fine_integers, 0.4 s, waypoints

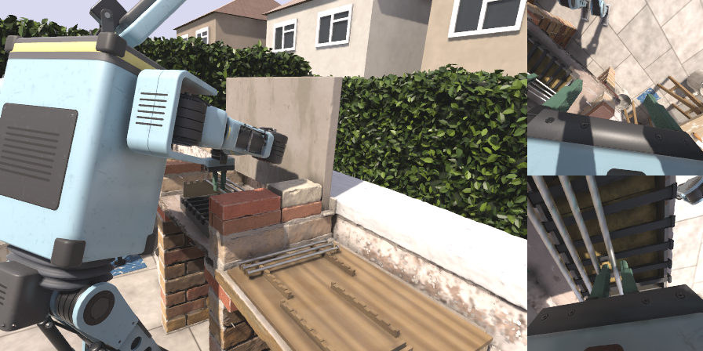R 502 -63 121, 0 0 -100, -82 57 0, 19. L 342 308 400, 0 0 -100, 0 100 0, 110. Base. Camera -538 -707 506, 89 39 -26, 41 -91 5
50218,-6344,12059,-14545,27836,15,1922,34189,30812,39997,33,-31394,12,11000,0,0,0

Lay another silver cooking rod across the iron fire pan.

49505,-8360,17992,-13948,28135,21,1922,34183,30808,40009,33,-31396,12,11000,1,-2,0
